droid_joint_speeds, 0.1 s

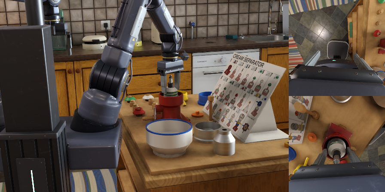R joints 8 12 -26 108 -14 51 112, 350 -424 944, -1 1 -100, -68 73 1, 65. L joints -36 18 1 95 -17 80 42, 374 50 1107, 0 0 -100, 0 -100 0, 110. Torso joints 509. Base. Camera -1197 -342 1328, 97 2 -26, 1 -100 -4

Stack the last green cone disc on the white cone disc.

[-0.12, -0.21, 0.01, -0.11, -0.07, 0.33, 0.07, 0.41, 0.00, 0.00, 0.00, 0.00, 0.00, 0.00, 0.00, 0.00, 0.000, 0.000, 0.000, 0.00]
